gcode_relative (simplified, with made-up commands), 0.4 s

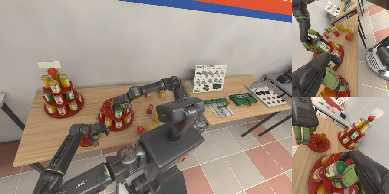R 428 100 181, 0 0 -100, 64 77 0, 63, tips 15 7 125, 23 85 125, 7 86 126, -10 42 59, -22 40 54. L 299 268 137, -1 0 -100, -34 94 0, 64, tips 15 -7 124, 24 -86 125, 6 -86 126, -10 -40 66, -21 -39 60. Base. Camera -124 352 972, 53 -46 -71, -50 -85 17

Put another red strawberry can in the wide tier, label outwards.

T1 G91 G1 X0.1 Y0.0 Z3.5 A0.0 B0.0 C0.0 S63.5
T1 M100 (thumb) 0.0 1.2 0.0
T1 M100 (ring) 0.0 -0.4 3.1
T1 M100 (little) 0.4 -1.5 4.2
T2 G91 G1 X0.0 Y0.0 Z0.0 A0.0 B0.0 C0.0 S63.9
